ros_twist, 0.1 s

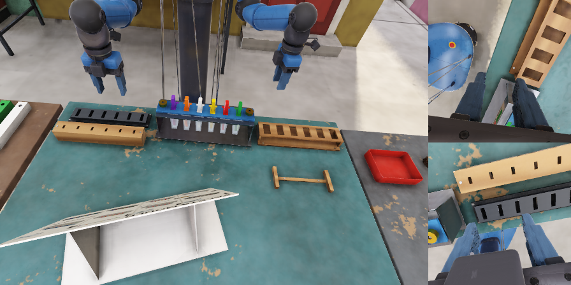R 489 -213 191, 0 0 -100, -3 -100 0, 60. L 376 340 189, 0 0 -100, 99 16 0, 38. Base. Camera 1072 85 692, -62 5 -78, -3 100 8

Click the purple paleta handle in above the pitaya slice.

finished: true
